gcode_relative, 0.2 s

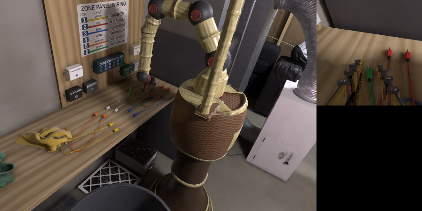R 516 -202 935, 22 -77 -60, -96 -28 0, 28. Base. Camera -228 1006 1738, 39 -72 -58, -83 -55 12

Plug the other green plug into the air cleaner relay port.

G91 G1 X1.6 Y-5.7 Z-8.2 A0.0 B0.0 C0.2 S27.8
